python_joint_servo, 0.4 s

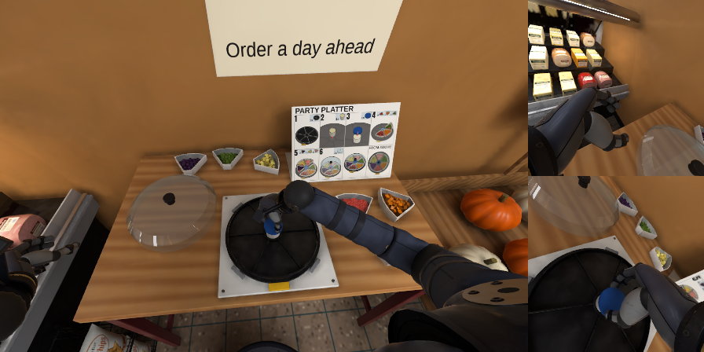R joints 21 36 -41 111 29 -76 32, 473 -152 926, -15 1 -99, 95 26 -14, 43, tips 12 14 124, 24 71 125, 6 74 124, -10 43 56, -22 41 51. L joints -14 63 -9 127 -1 -60 136, 498 372 1046, 70 -33 -64, -42 -91 0, 52, tips 15 -13 124, 24 -80 125, 6 -80 125, -10 -40 66, -22 -39 60. Torso joints 835. Base. Head -17 47. Camera 126 -23 1546, 65 -20 -73, -29 -96 0
right.servo_j([0.375, 0.627, -0.712, 1.944, 0.508, -1.320, 0.565])
right.gripper.move(0.043)
right.move_thumb(0.012, 0.014, 0.124)
right.move_index(0.024, 0.071, 0.125)
right.move_middle(0.006, 0.074, 0.124)
right.move_ring(-0.010, 0.043, 0.056)
right.move_little(-0.022, 0.041, 0.051)
left.servo_j([-0.246, 1.092, -0.158, 2.221, -0.011, -1.051, 2.374])
left.gripper.move(0.052)
left.move_thumb(0.015, -0.013, 0.124)
left.move_index(0.024, -0.080, 0.125)
left.move_middle(0.006, -0.080, 0.125)
left.move_ring(-0.010, -0.040, 0.066)
left.move_little(-0.022, -0.039, 0.060)
torso.move(0.835)
base.move(0.000, 0.000, 0.000)
head.move(-0.299, 0.825)

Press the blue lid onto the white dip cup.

right.servo_j([0.378, 0.627, -0.711, 1.948, 0.510, -1.326, 0.566])
right.gripper.move(0.050)
right.move_thumb(0.011, 0.010, 0.124)
right.move_index(0.024, 0.075, 0.125)
right.move_middle(0.006, 0.078, 0.124)
right.move_ring(-0.011, 0.042, 0.056)
right.move_little(-0.021, 0.041, 0.051)
left.move_index(0.024, -0.081, 0.125)
left.move_middle(0.007, -0.081, 0.125)
